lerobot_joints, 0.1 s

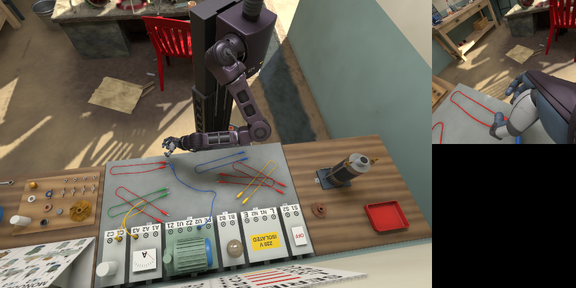R joints 52 -5 127 119 122 32 -71, 32 -476 112, -14 -82 -56, -89 36 -30, 21, tips 14 16 90, 14 63 91, 5 36 62, -8 34 55, -18 33 50. Torso joints 789. Base. Camera 488 -614 1026, -31 34 -89, 69 72 3
{"j1.pos": 52.4, "j2.pos": -4.6, "j3.pos": 127.4, "j4.pos": 118.7, "j5.pos": 121.6, "j6.pos": 31.7, "j7.pos": -70.5, "grip.pos": 26, "thumb_x.pos": 13.7, "thumb_y.pos": 16.1, "thumb_z.pos": 90.5, "index_x.pos": 13.6, "index_y.pos": 62.6, "index_z.pos": 91.3, "middle_x.pos": 5.5, "middle_y.pos": 36.2, "middle_z.pos": 62.4, "ring_x.pos": -8.2, "ring_y.pos": 33.8, "ring_z.pos": 55.3, "little_x.pos": -17.9, "little_y.pos": 33.0, "little_z.pos": 50.2, "t1.pos": 789.0, "forward.pos": 0.0, "left.pos": 0.0, "turn_left.pos": 0.0}

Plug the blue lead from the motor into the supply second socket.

{"j1.pos": 54.0, "j2.pos": -3.2, "j3.pos": 128.3, "j4.pos": 117.6, "j5.pos": 119.2, "j6.pos": 30.0, "j7.pos": -88.9, "grip.pos": 26, "thumb_x.pos": 13.8, "thumb_y.pos": 16.3, "thumb_z.pos": 90.2, "index_x.pos": 13.5, "index_y.pos": 62.7, "index_z.pos": 91.4, "middle_x.pos": 5.5, "middle_y.pos": 36.3, "middle_z.pos": 62.5, "ring_x.pos": -8.1, "ring_y.pos": 34.0, "ring_z.pos": 55.1, "little_x.pos": -17.7, "little_y.pos": 33.0, "little_z.pos": 50.3, "t1.pos": 788.6, "forward.pos": -0.1, "left.pos": -0.1, "turn_left.pos": 0.0}
